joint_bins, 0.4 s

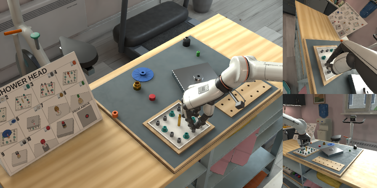R joints -6 -15 130 23 47 -74, 474 143 917, 0 0 -100, 71 70 0, 0, tips 21 57 175, 24 75 179, 9 63 96, -14 59 85, -31 57 78. Torso joints 374. Base. Camera -118 938 2008, 54 -48 -69, -67 -74 0

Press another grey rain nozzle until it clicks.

130 128 135 135 123 121 1 128 128 128 128 128 128 128 128 128 128 128 128 128 128 128 127 128 128 128
